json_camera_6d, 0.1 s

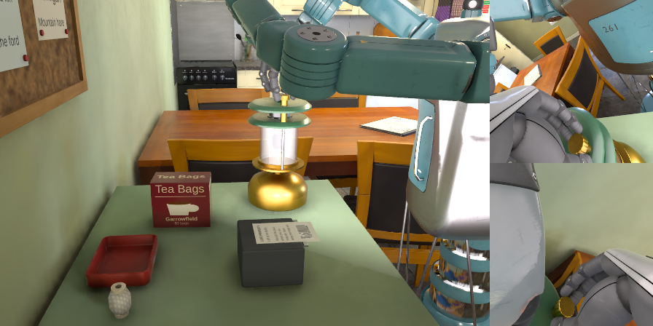R 81 -195 1044, -1 94 33, -84 -19 51, 27, tips 15 26 124, 24 68 126, 6 68 125. L 89 -157 935, 1 95 32, -74 22 -63, 27, tips 15 -26 124, 24 -68 125, 6 -68 126. Base. Camera 441, 0 -95 -32
{"right": {"position": [0.081, -0.195, 1.044], "rotation": [-0.546, 0.274, -0.792, -0.838, -0.187, 0.513], "gripper": 0.027, "thumb": [0.015, 0.026, 0.124], "index": [0.024, 0.068, 0.126], "middle": [0.006, 0.068, 0.125]}, "left": {"position": [0.089, -0.157, 0.935], "rotation": [0.668, 0.236, -0.706, -0.744, 0.219, -0.631], "gripper": 0.027, "thumb": [0.015, -0.026, 0.124], "index": [0.024, -0.068, 0.125], "middle": [0.006, -0.068, 0.126]}, "base": [0.000, 0.000, 0.000]}

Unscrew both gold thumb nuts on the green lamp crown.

{"right": {"position": [0.080, -0.195, 1.045], "rotation": [-0.539, 0.280, -0.795, -0.842, -0.177, 0.509], "gripper": 0.017, "thumb": [0.015, 0.031, 0.124], "index": [0.024, 0.062, 0.126], "middle": [0.006, 0.063, 0.125]}, "left": {"position": [0.090, -0.157, 0.935], "rotation": [0.675, 0.234, -0.700, -0.738, 0.221, -0.637], "gripper": 0.018, "thumb": [0.015, -0.031, 0.124], "index": [0.024, -0.064, 0.125], "middle": [0.006, -0.063, 0.126]}, "base": [0.000, 0.000, 0.000]}
